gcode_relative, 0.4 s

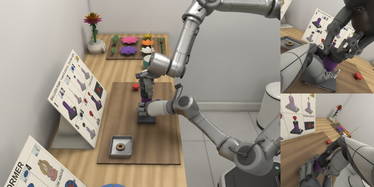R 700 11 148, 0 0 -100, 43 -90 0, 53, tips 13 15 134, 26 84 135, 7 84 136, -11 46 60. L 701 11 80, 43 -75 -50, -87 -49 -1, 39, tips 14 -22 134, 25 -76 135, 7 -79 135, -11 -77 131. Base. Camera 568 1084 906, 12 -81 -58, -99 -14 -2

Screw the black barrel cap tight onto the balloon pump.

T1 G91 G1 X0.6 Y0.0 Z0.8 A0.0 B0.3 C38.8 S65.7
T1 M100 (thumb) -1.7 -7.1 0.1
T1 M100 (index) -0.5 4.9 0.0
T1 M100 (middle) -0.3 7.9 0.1
T1 M100 (ring) 0.0 -0.4 5.7
T2 G91 G1 X0.0 Y0.0 Z0.0 A0.0 B0.0 C0.0 S24.1
T2 M100 (thumb) 0.0 0.0 -0.9
